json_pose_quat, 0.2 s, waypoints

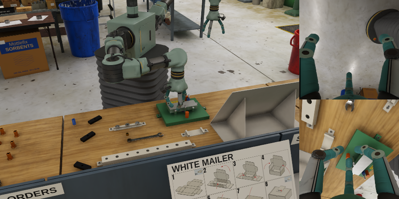R 426 -335 121, 1 -1 -100, -61 79 -2, 30, tips 0 -23 147, 20 11 147, -20 12 147. L 375 476 234, 0 0 -100, 0 -100 0, 142, tips 0 82 147, 71 -41 147, -71 -41 147. Base. Camera 780 -1321 788, -39 76 -52, 90 43 -3
{"right": {"position": [0.426, -0.335, 0.121], "rotation": [0.002, -0.322, 0.947, -0.008], "gripper": 0.030, "thumb": [0.000, -0.023, 0.147], "index": [0.020, 0.011, 0.147], "middle": [-0.020, 0.012, 0.147]}, "left": {"position": [0.375, 0.476, 0.234], "rotation": [0.001, 1.000, 0.000, -0.001], "gripper": 0.142, "thumb": [0.000, 0.082, 0.147], "index": [0.071, -0.041, 0.147], "middle": [-0.071, -0.041, 0.147]}, "base": [0.000, 0.000, 0.000]}

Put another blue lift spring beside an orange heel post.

{"right": {"position": [0.412, -0.402, 0.115], "rotation": [0.005, -0.307, 0.952, -0.017], "gripper": 0.031, "index": [0.020, 0.012, 0.147], "middle": [-0.020, 0.011, 0.147]}, "left": {"position": [0.375, 0.476, 0.235], "rotation": [0.000, 1.000, 0.000, 0.000]}, "base": [0.000, 0.000, -0.001]}
